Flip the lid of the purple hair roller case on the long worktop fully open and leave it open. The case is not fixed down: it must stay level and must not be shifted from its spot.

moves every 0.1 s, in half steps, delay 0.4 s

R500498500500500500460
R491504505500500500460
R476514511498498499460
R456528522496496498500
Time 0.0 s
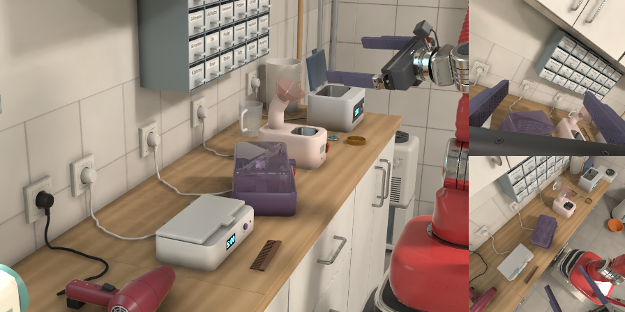C518 R557565624429509570562460568128

R438542534495494496460
R427552543493492495460
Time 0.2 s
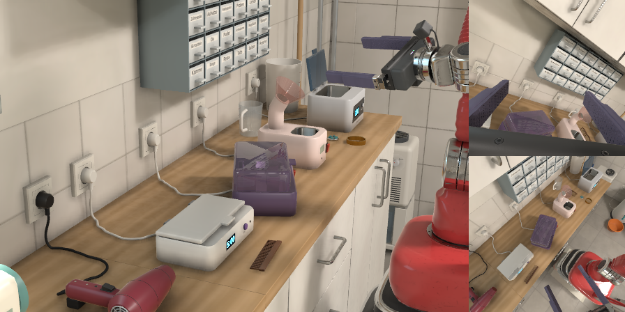C518 R557565624429509570562460568128

R425554548493492495460
R429554554492490494460
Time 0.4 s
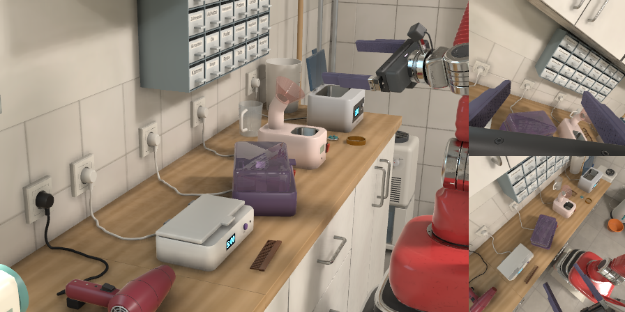C518 R554567626428510569561461569117

R433554561492486494460
R439554567490484493460
